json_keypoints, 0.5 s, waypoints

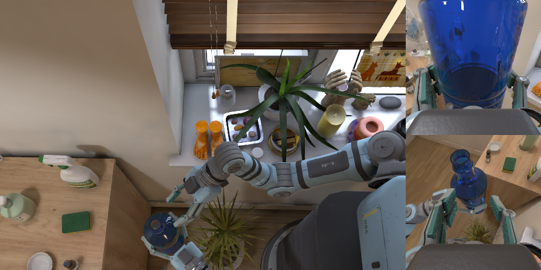R 569 -86 1229, 59 42 -69, 47 -87 -13, 62. L 634 -53 1110, 72 -69 0, -69 -72 0, 89. Camera 444 123 2316, 5 -36 -93, -100 -3 -5
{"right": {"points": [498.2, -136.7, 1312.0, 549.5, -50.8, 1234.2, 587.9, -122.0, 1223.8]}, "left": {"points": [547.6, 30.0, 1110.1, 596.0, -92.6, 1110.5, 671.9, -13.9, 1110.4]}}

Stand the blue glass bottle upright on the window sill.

{"right": {"points": [538.3, -92.3, 1322.3, 589.3, -4.4, 1246.5, 634.6, -72.1, 1242.4]}, "left": {"points": [546.2, 29.7, 1113.2, 597.9, -89.4, 1113.3, 667.1, -17.9, 1113.4]}}
